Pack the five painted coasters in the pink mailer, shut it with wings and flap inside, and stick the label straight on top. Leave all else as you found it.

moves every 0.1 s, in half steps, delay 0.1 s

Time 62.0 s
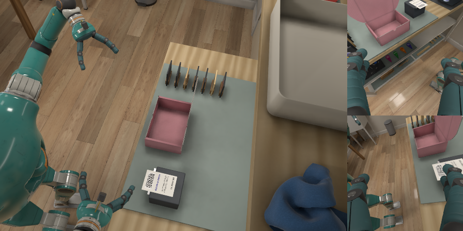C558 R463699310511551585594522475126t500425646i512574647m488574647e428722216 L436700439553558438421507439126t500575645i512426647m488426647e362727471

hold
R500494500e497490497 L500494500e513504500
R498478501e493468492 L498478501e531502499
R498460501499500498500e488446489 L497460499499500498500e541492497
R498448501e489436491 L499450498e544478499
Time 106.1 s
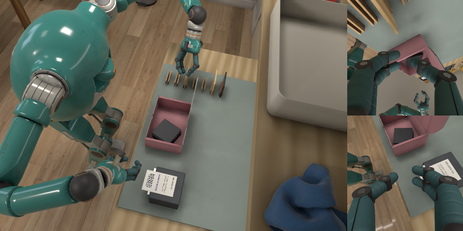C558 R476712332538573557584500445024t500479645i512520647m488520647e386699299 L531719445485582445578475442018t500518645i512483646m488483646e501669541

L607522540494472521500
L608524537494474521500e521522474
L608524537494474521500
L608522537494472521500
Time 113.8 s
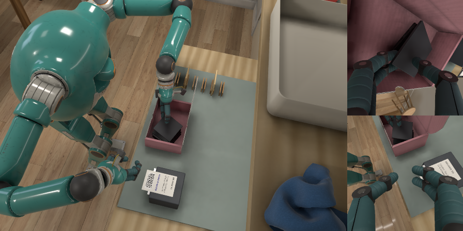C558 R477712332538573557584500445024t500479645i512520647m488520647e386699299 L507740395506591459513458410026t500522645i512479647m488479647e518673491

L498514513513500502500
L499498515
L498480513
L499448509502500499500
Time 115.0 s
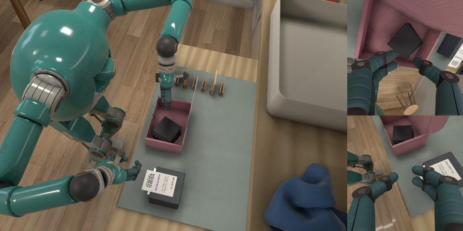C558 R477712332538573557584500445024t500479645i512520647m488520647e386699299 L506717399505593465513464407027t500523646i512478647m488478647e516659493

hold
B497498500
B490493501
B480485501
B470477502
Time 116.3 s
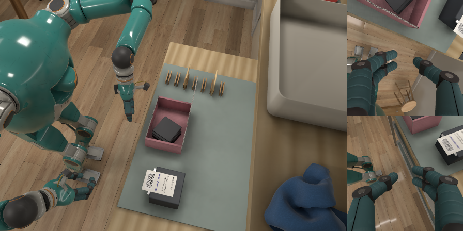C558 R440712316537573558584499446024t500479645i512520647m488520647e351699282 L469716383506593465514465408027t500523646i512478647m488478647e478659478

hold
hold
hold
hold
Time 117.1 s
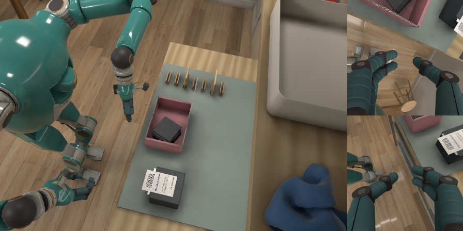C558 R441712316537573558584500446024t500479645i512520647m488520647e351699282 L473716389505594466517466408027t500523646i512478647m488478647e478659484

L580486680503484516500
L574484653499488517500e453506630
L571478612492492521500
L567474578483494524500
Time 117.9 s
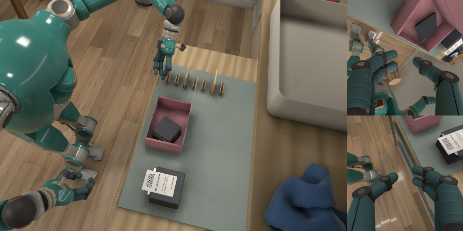C558 R441712317537573557584500446024t500479645i512520647m488520647e351699282 L504705429475574437547453426027t500523646i512478647m488478647e467669519

L569474493448482535500
L571474486448480535500
L571476478450480535500
L571478473451478532500
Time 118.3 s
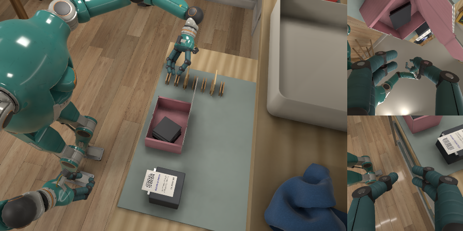C558 R441712317537573557584500446024t500479645i512520647m488520647e351699282 L517700426471542414567445450027t500523646i512478647m488478647e471681515

L569480472457478528500
L565480473464480524500e520536456
L557482474472484517500e516524457
L545488477479486513500e512520465
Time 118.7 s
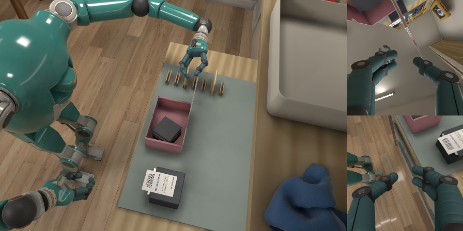C558 R441712317537573557584500446024t500479645i512520647m488520647e351699282 L531695420478512403582449475027t500523646i512478647m488478647e475689505

L525494488488492508500
L508498498
hold
hold
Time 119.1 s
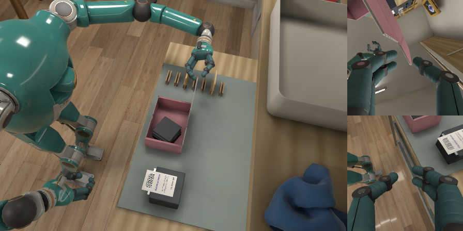C558 R441712317537573557584500447024t500479645i512520647m488520647e351699282 L535693419481506402585451481027t500523646i512478647m488478647e476691502

L492498475499500498500
L485496452499500496500
L481496441498500494500
L483496447499500490500
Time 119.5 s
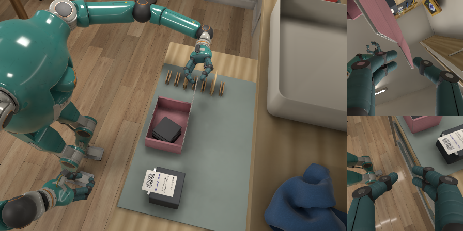C558 R441712317537573557584500447024t500479645i512520647m488520647e351699282 L532693410481505402584449481027t500523646i512478647m488478647e476691501

L485496461496500474500
L487498479491500459500
L485504492489500445500
L482506502488500435500
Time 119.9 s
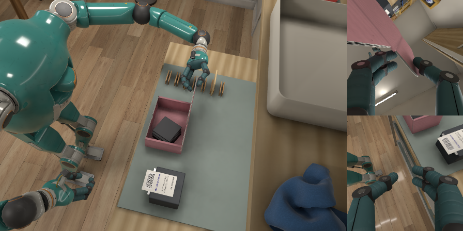C558 R441712317537573557584500447024t500479645i512520647m488520647e351699282 L528693405484505401561422486027t500523646i512478647m488478647e476694502

L477510505488498430500
L472512505490492430500
L471516503495484426500
L473518500501478422500e464516560
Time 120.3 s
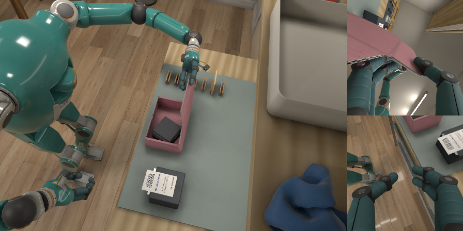C558 R441712317537573557585500447024t500479645i512520647m488520647e351699282 L524695406492505400520402494029t500525646i512478647m488478647e471700511

L475520495508470420500
L481522491514464420500
L485520492517468429500t500497499i500498500
L489516493517472442500t500496499
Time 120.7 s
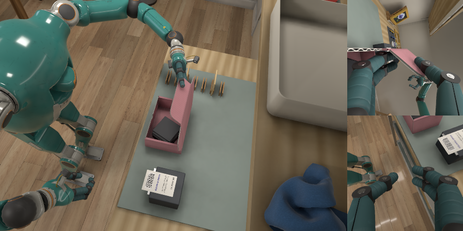C558 R441712317537573557584500447024t500479645i512520647m488520647e351699282 L520699404523510403463409482028t500525646i512480646m488478647e464699522

L493514492515474447500
L494516494517478448500i500496501
L494520495521482447500e512404492
L500522500521484447500t500497500e510434491
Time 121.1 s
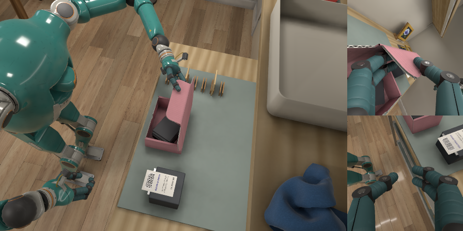C558 R441711317537573557584500447024t500479645i512520647m488520647e351699282 L518701403539508408438429467027t500523645i512479646m488478647e465683523

L503524503518490450500i500497500e506482492
L503522503515496460500
L503516501507498477500
L504508501501500502500t500501500i500495501m500497500
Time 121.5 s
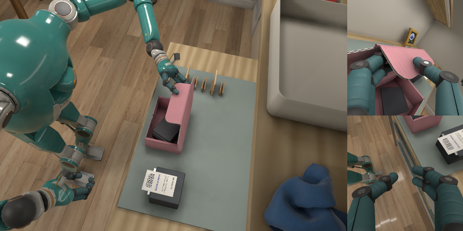C558 R441712317537573557585500447024t500479645i512520647m488520647e351699282 L518703403546503411423452459027t500522646i512478646m488478647e466681522

L506496498495500531500t500502500i500494501
L510488497490504554500i500494501
L511484496481512567500t500502500
L515486501477520574500i500496501
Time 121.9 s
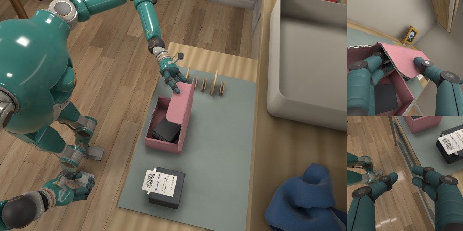C558 R441712317537573557584500447024t500479645i512520647m488520647e351699282 L520701403536511408446422469033t500525646i512474647m488476647e465682523

L521488506479526578500e501584489
R509498503504498499500 L522486510479530578500t500500499e511560474
R529496512509496495500 L520482510477532574500e518536465
R548492520515492493500 L518486517483528564500i500502500e517520467
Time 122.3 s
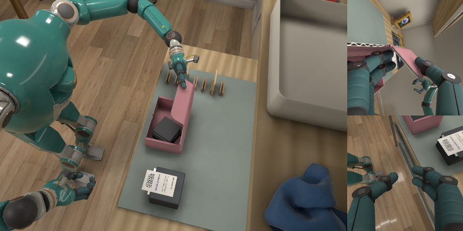C558 R444711318537571560585500448024t500479645i512520647m488520647e353698282 L523698405512510401487401488035t500526645i512472647m488476647e467696519

R562488529516490491500 L513490529489520545500i500503499e509508482
R571484532516490491500 L507492542495514523500e500498500
R576482535516492491500 L503496549503510501500t500500501e493492513
R580480535512492490500 L502492552510512480500t500496501i500505500m500504500e497486511
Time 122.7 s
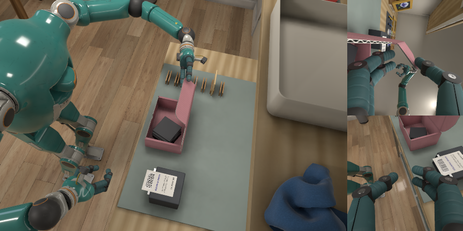C558 R461707326536560572589500455024t500479645i512520647m488520647e366694279 L525695415497509400504400491034t500526645i512475646m488476647e467696518

R583480537508492491500 L501490550518522457500e504474501
R583480537505494494500e594508506 L498486547522532436500t500496500i500505500m500504500e512464490
R583480537501494497500 L497484545526540424500t500496499m500504499
R584480539494494502500 L494490542531542419500t500499500i500501500m500501500
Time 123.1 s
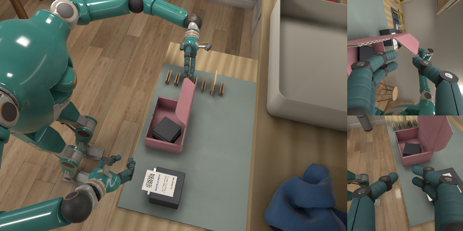C558 R476704332534557575591499460024t500479645i512520647m488520647e386695281 L524693424484526405462409482024t500521646i512480646m488480647e469689516

R584478539489494504500 L489492539532544416500
R579480538483496507500 L487498538532544414500
R572482534482500510500 L486506534532544414500
R564482530480502509500 L486510528530544415500
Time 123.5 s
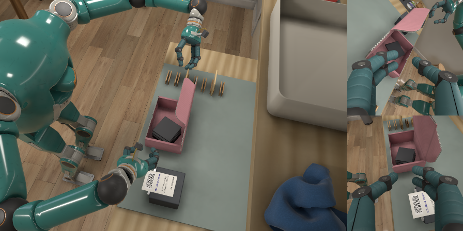C558 R493700340528566570593500463024t500479645i512520647m488520647e410692288 L522694432483558420411456486024t500521646i512480646m488480647e470681516

R552486525480502509500 L485512519529542419500e484470524
R538490520485502505500 L489510512522532438500
R518494509 L495506506511516469500
R504498501 L500500500503504491500
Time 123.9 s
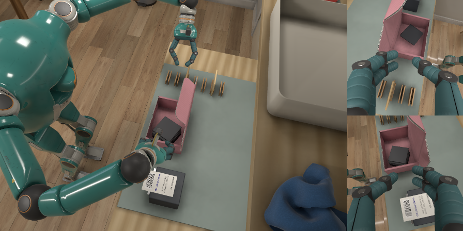C558 R502698344526574562592500462024t500479645i512520647m488520647e421687294 L520697436497574433400500505024t500521646i512480646m488480647e467676520

hold
R500500500500500500500
hold
hold
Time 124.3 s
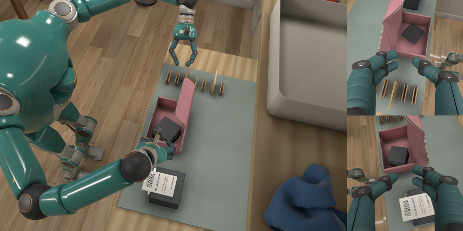C558 R502698344526574562592500462024t500479645i512520647m488520647e421687294 L520696436497574433400500505024t500521646i512480646m488480647e467676520

R530510503498500501500 L529512487503502501500
R559520508496500501500 L561522474504504501500
R571526513496500501500 L573530466504504501500
R566526517494500502500 L563532466506504498500
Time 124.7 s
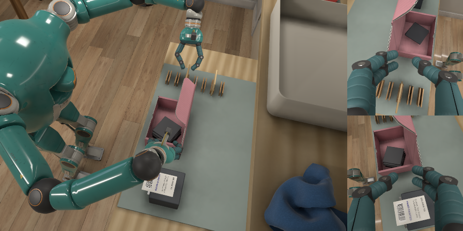C558 R512701345525576560592500462024t500479645i512520647m488520647e429687300 L530700431495576435400499507024t500521646i512480646m488480647e474678509

R548534525494500502500 L536538461508502498500
R530542535494500502500t500504500i500496500m500496500 L516542459508500498500t500495500i500504500m500505500
R519542532494500502500t500505500i500495500m500495500 L505542463t500494500i500505500
R512532525496502501500t500505500i500495500m500495500 L499532471502498499500t500494500m500506500
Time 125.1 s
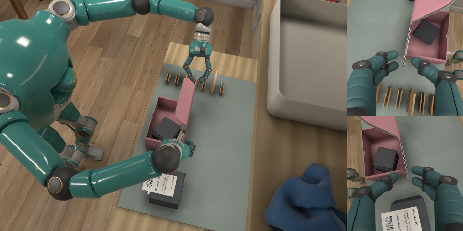C558 R519709351523579557593500462019t500482645i512517647m488517647e436689308 L535709423495579438400500508018t500517646i512482647m488483647e478680499

R505518515500508500500t500505500i500495500m500495500 L498520486500490500500t500494500i500505500m500506500
R500508506499514498500t500505500i500495500m500495500 L496508493500482500500t500494500i500505500m500506500
R496500501499524498500t500505500i500495500m500495500 L496502499499474498500t500494500i500505500m500506500
R496500501500532500500t500505500i500494500m500494500 L494500500499466498500t500494500i500505500m500506500
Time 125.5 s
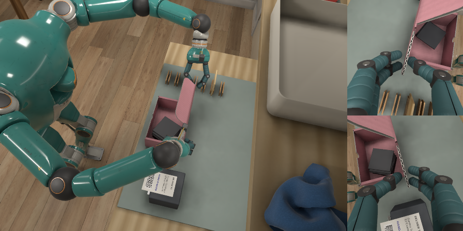C558 R520712353529579554588500453007t500488645i512512647m488512647e434691306 L535712421503579439400500496005t500511646i512488647m488489647e476682502

R496500501502540499500t500505500i500494500m500499500e472500471 L492500501498458501500t500499499i500505500m500501499
R495500504502544499500t500505500i500494500 L492500501498454501500t500500499i500505500
R489502506502552499500t500503499i500498499m500495498 L489500499498450501500i500505500
R487502506502558499500t500506496i500496497m500489495 L485502499498444501500t500493498i500502499m500507498
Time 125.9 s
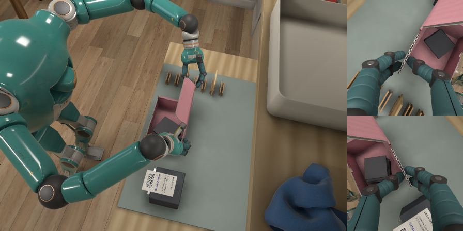C558 R519712354548578540564500423002t500491646i512506646m488514648e428691300 L533712421526578444409500458003t500511646i512494647m488487647e473679510

R486502509502560499500t500510494i500493496m500484494 L480500498497442499500t500488496i500504497m500512496
R484502509502558499500t500512494m500484494 L480500496496444499500t500485494i500506496m500516494e493474511
R485502511501552497500m500484494 L482500495496448499500m500517493
R487502511501546497500i500496498 L482500495496452499500
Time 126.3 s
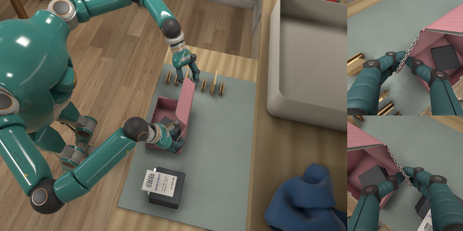C558 R516712356562577518529499404000t500491645i512503645m488512648e426690298 L530712420548577457433500426000t500508646i512495645m488487648e471674513

R487502512503536497500 L481502493497464497500
R486502515503526497500 L481502493497476497500
R486502515501516496500 L481502491497486497500
R487502519501506496500 L479502488497492497500
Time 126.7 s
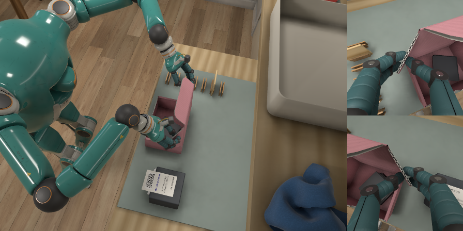C558 R514712358566575509513499401000t500491645i512504645m488512648e428691300 L527712419556575464445501417000t500508645i512495645m488488647e472674512

R488502521503502495500 L478502484497496497500
R489502525503502495500e503500503 L479502481495500497500i500508497m500514495
R491502526501502496500i500493497m500488495 L483502480495500497500
R493502525501500496500 L485502480497500497500t500489494i500511495m500510496
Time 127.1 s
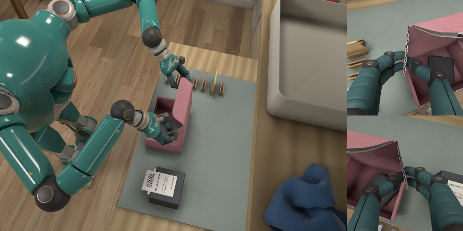C558 R511713362569572507511500401000t500492645i512507646m488508646e428691300 L523713417559572463447500415000t500507645i512492646m488492646e472675511

R495504523501500496500i500490496m500492496 L485504480497500497500
R493506519503500495500 L484504482499502496500i500511495m500507497
R488510516499496492500m500494498 L477510488498504494500i500511496
R479516513498492488500i500490496m500495498 L472516492498508494500
